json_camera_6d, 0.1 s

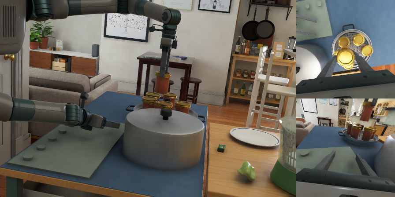R -173 105 1480, 44 18 88, 85 22 -47, 86. L 72 -119 1600, -12 96 25, 20 -22 95, 73. Base. Camera 535, 10 -96 -25
{"right": {"position": [-0.173, 0.105, 1.480], "rotation": [0.276, -0.960, 0.054, 0.852, 0.219, -0.475], "gripper": 0.086}, "left": {"position": [0.072, -0.119, 1.600], "rotation": [-0.971, -0.167, 0.168, 0.203, -0.218, 0.955], "gripper": 0.073}, "base": [0.000, 0.000, 0.000]}

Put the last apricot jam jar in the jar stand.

{"right": {"position": [-0.182, 0.108, 1.465], "rotation": [0.275, -0.960, 0.052, 0.854, 0.219, -0.471], "gripper": 0.086}, "left": {"position": [0.147, -0.119, 1.643], "rotation": [-0.987, -0.072, -0.143, -0.119, -0.264, 0.957], "gripper": 0.063}, "base": [0.000, 0.000, 0.000]}
